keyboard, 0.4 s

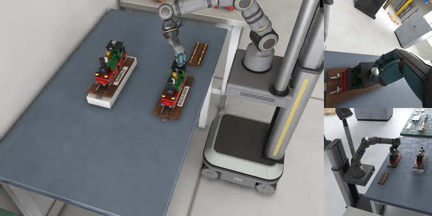R 65 908 1098, 0 100 1, 43 1 -90, 15, tips 12 25 104, 20 53 104, 5 51 105. Base. Camera 1061, -1 74 68, 100 1 0

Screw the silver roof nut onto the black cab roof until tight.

> e44 x15
